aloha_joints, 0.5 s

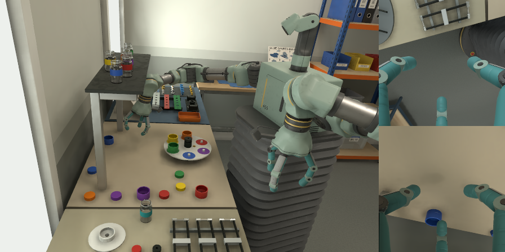R joints 70 54 -73 88 -141 98 122, 576 -379 899, 23 -5 -97, 47 88 6, 73, tips 0 -44 146, 39 22 146, -39 22 146. L joints 140 75 -118 124 -113 125 -86, 332 380 1110, 0 0 -100, 0 -100 0, 85, tips 0 50 147, 44 -25 147, -44 -25 147. Torso joints 380. Base. Camera 797 849 1539, -34 -83 -44, -94 34 7
[2.438, 1.314, -2.051, 2.172, -1.964, 2.188, -1.498, 0.60, 0.000, 0.050, 0.147, 0.044, -0.025, 0.147, -0.044, -0.025, 0.147, 1.226, 0.935, -1.266, 1.544, -2.468, 1.707, 2.135, 0.51, 0.000, -0.044, 0.146, 0.039, 0.022, 0.146, -0.039, 0.022, 0.146, 0.380, 0.000, 0.000, 0.000]

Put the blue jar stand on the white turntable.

[2.440, 1.315, -2.051, 2.174, -1.964, 2.191, -1.498, 0.60, 0.000, 0.051, 0.146, 0.044, -0.026, 0.146, -0.044, -0.026, 0.146, 1.250, 0.632, -1.173, 0.890, -2.496, 1.492, 2.166, 0.52, 0.000, -0.044, 0.146, 0.039, 0.022, 0.146, -0.039, 0.022, 0.147, 0.380, 0.000, 0.000, 0.000]
